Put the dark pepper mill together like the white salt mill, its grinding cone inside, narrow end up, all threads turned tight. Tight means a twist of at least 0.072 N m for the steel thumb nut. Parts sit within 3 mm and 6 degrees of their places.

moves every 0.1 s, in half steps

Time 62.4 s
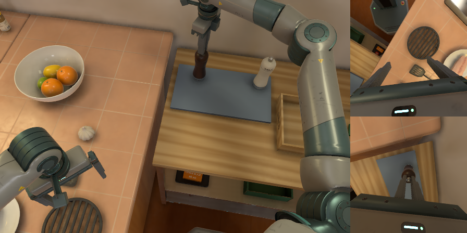C561 R531702438500600501560499580016e594633380 L440686297500600500418500443128e388632232

R503506498500636500500
R500506497500636500500
R502506496500636500500
R500506497500638500500
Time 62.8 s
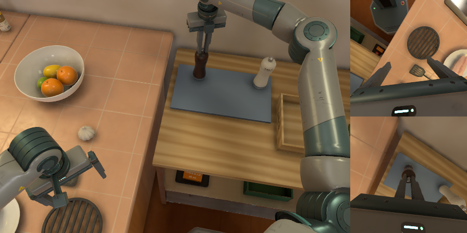C561 R531702438500600501599499511016e594631380 L440686297500600500418500443128e388632232

R503506498501638502500
R502506499501636502500
R503506498501636502500e490490500
R503506498500636500500
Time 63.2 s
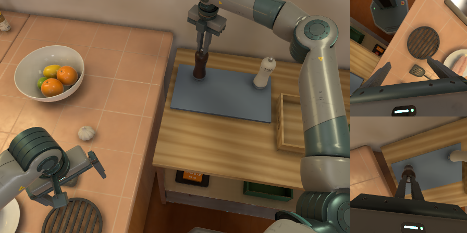C561 R531702438500600501576500435016e594630380 L440686297500600500418500443128e388632232

R500506497500638500500
R500504497500636500500
R500502497500636500500
R500500497501636502500
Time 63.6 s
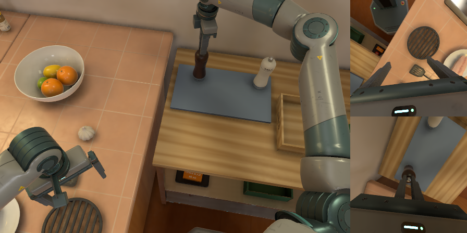C561 R531702438501600501505501400016e593627379 L440686297500600500418500443128e388632232

R500500497501612502510
R500500497501570502500
hold
hold
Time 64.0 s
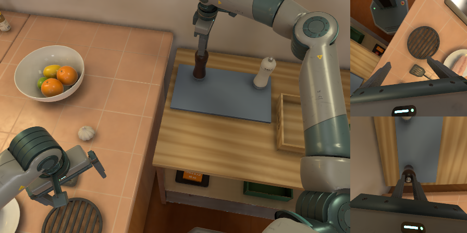C561 R531703438500600501465501406026e593626379 L440686298500600500418500443128e388632232

R502496496500478500500
R502496496500432500500e491506504
R500496497499394498500
R502496499499372498500
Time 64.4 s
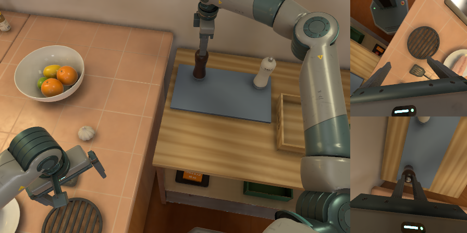C561 R531702438500600500505500400026e593627379 L440686297500600500418500443128e388632232

R500498497500366500500
R500498497500366500500
R500498497500366500500
R502496499500366500500e492510503
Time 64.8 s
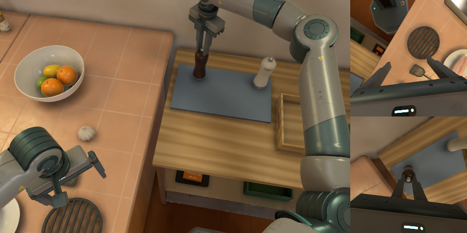C561 R531702438500600500575500434026e594629380 L440686297500600500418500443128e388632232

R502496499500364500500
R500498497500364500500
R500498497500364500500
R500498497500364500500
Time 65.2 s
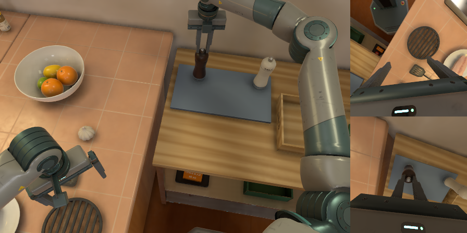C561 R531702438500600500600500509026e594631380 L440686297500600500418500443128e388632232

R503498498500366500500
R502498496500366500500
R500498497500366500500
R500498497500364500500e491508501
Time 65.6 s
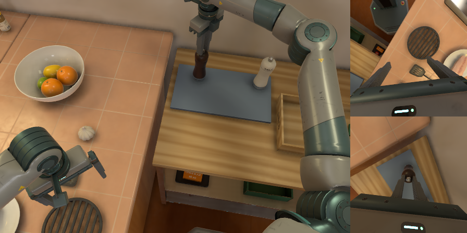C561 R531702438500600500563500578026e595633380 L440686297500600500418500443128e388632232

R500498497500364500500
R500498497500364500500
R500498497500364500500
R500498497500364500500
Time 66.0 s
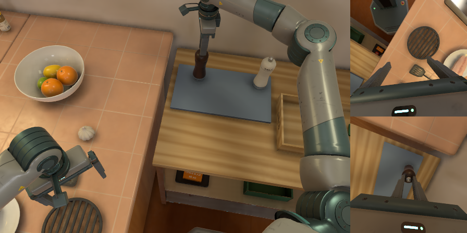C561 R531702438500600500486500599026e595634381 L440686297500600500418500443128e388632232

R500498497500366500500
R500498497500366500500e491506501
R500498497502366499500
R500496497502364499500
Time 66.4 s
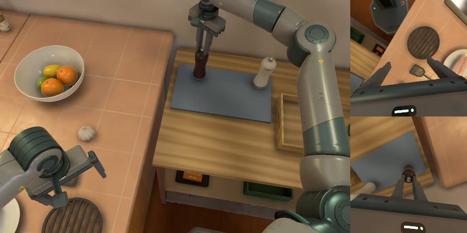C561 R531702438500600501419500559026e595635381 L440686297500600500418500443128e388632232

R500496497502364499500
R500498497499364498500
R500498497499388498500
R502500499499432498500
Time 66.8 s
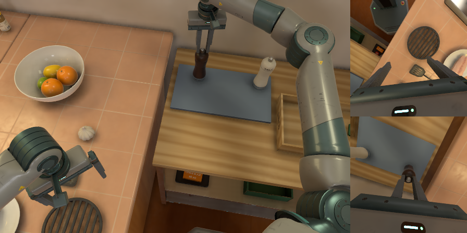C561 R531702438500600500401500489026e595637381 L440686297500600500418500443128e388632232

hold
R500498497500492500500
hold
hold
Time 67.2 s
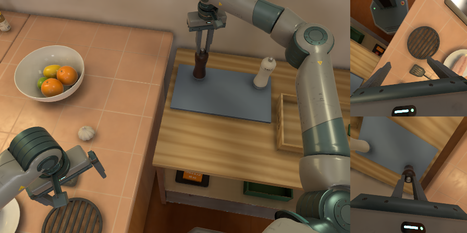C561 R531702438500600500402500482026e595637381 L440686297500600500418500443128e388632232

R500496497500500500474
hold
hold
hold
R502498496501508502500
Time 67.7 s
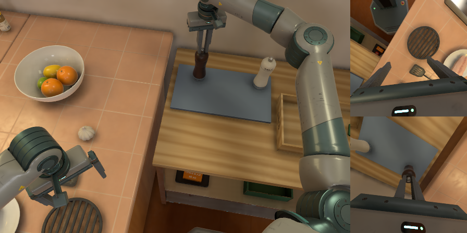C561 R531702438500600500402500482017e595637381 L440686298500600500418500443128e388632232

R502498496501546502500
R500500497501588502500e493494500
R500502497500618500500
R500504497500630500500
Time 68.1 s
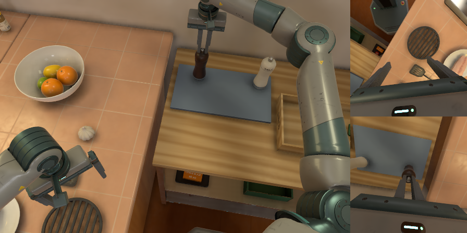C561 R531702438500600500403500523017e595636381 L440686297500600500418500443128e388632232

R502506499500634500500
R502508499501636502500
R502508499501636502500
R502510499501636502500e493494500
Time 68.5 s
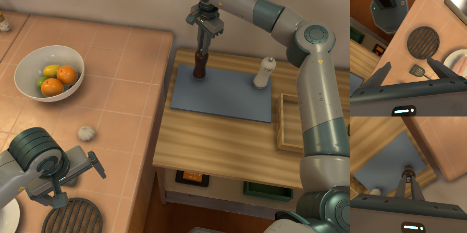C561 R531702438500600500449500586017e595636381 L440686297500600500418500443128e388632232

R502510499500636500500
R502510499500636500500
R500510497500634500500
R503510498500634500500
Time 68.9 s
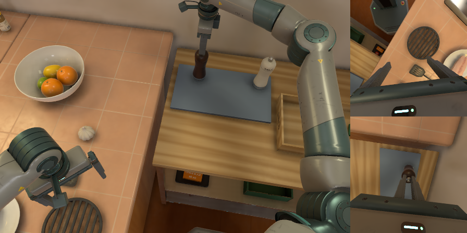C561 R531702438500600500527500596017e594634381 L440686297500600500418500443128e388632232

R503510498500634500500
R503508498500636500500
R500508497500636500500
R500510497500636500500e491490497
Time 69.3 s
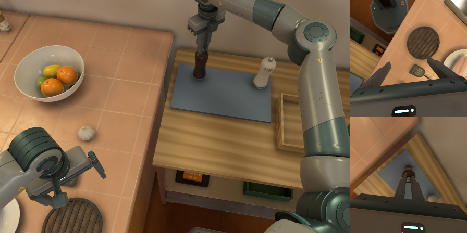C561 R531702438500600500588500547017e594633380 L440686297500600500418500443128e388632232

R500510497501636502500e492488499
R503510498501634502500e494492499
R503508498500634500500
R503508498500636500500
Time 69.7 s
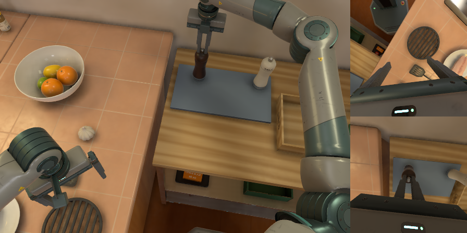C561 R531702438500600501595500470017e594630380 L440686297500600500418500443128e388632232

R503508498500636500500
R502508496500630500500
R502498499500478500500
hold
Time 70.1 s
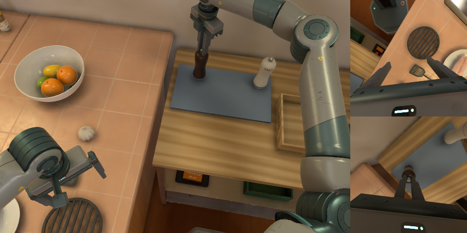C561 R531703438500600501557500418017e593629380 L440686297500600500418500443128e388632232

R502498499500420500500
hold
hold
hold
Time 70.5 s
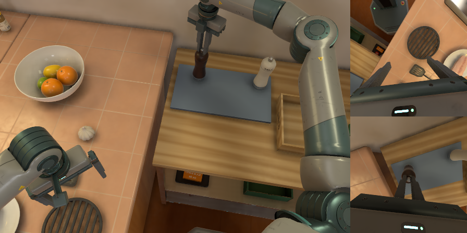C561 R531703438500600501581500442016e594630380 L440686298500600500418500443128e388632232

R500502497
R500508497500502500500
R500510497500516500500
R500510497500530500500
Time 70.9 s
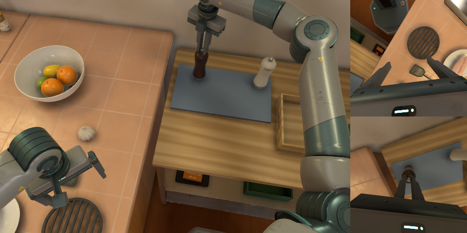C561 R531703438500600501580501440016e594630380 L440686297500600500418500443128e388632232

R503510498500540500500
R502510499500540500500
R503510498500528500500
hold
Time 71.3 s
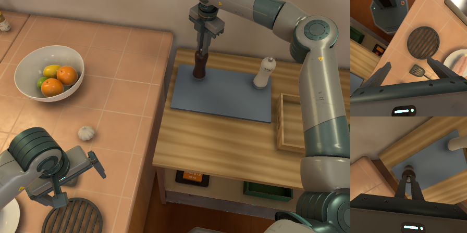C561 R531703438500600501566501425016e594630380 L440686297500600500418500443128e388632232

hold
hold
hold
R502504499
R502502499498500501534
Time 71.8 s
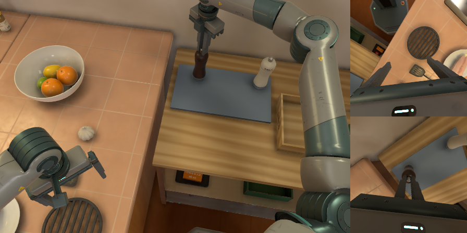C561 R531703438500600501564501423016e594630380 L440686297500600500418500443128e388632232

R503500498
hold
R502496496
R499494496
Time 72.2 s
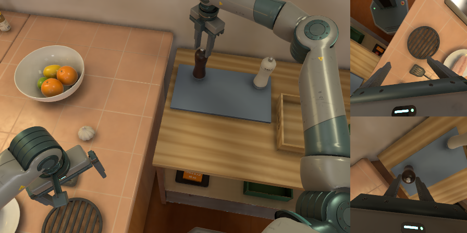C561 R531703438500600500564501424050e594630380 L440686298500600500418500443128e388632232

R500484497
R500470497
R501444494e488472494
R501420487
